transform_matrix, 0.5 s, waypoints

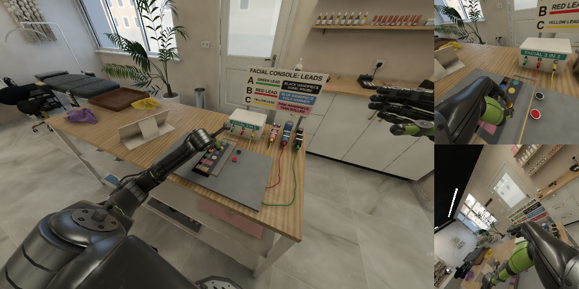R 430 -95 461, -2 99 -10, 99 3 10, 96, tips 15 -12 123, 21 106 124, 4 106 125, -13 107 122, -28 104 102. L 556 293 97, 36 -31 -88, -66 -75 -1, 5, tips 16 -32 124, 16 -60 125, 6 -45 62, -10 -42 56, -22 -42 51. Base. Camera 97 43 571, 66 38 -65, 50 -87 0
right matrix: -0.106 0.994 -0.024 0.430 0.099 0.035 0.995 -0.095 0.989 0.103 -0.102 0.461; gripper: 0.096; thumb: 0.015 -0.012 0.123; index: 0.021 0.106 0.124; middle: 0.004 0.106 0.125; ring: -0.013 0.107 0.122; little: -0.028 0.104 0.102
left matrix: 0.655 -0.663 0.363 0.556 -0.583 -0.749 -0.315 0.293 0.480 -0.005 -0.877 0.097; gripper: 0.005; thumb: 0.016 -0.032 0.124; index: 0.016 -0.060 0.125; middle: 0.006 -0.045 0.062; ring: -0.010 -0.042 0.056; little: -0.022 -0.042 0.051
base: 0.000 0.000 0.000

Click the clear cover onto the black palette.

right matrix: -0.107 0.994 -0.024 0.430 0.098 0.035 0.995 -0.094 0.989 0.104 -0.101 0.461
left matrix: 0.648 -0.671 0.360 0.562 -0.590 -0.742 -0.319 0.348 0.481 -0.006 -0.877 0.082; gripper: 0.000; thumb: 0.017 -0.045 0.120; index: 0.018 -0.048 0.121; ring: -0.011 -0.042 0.056; little: -0.021 -0.042 0.051
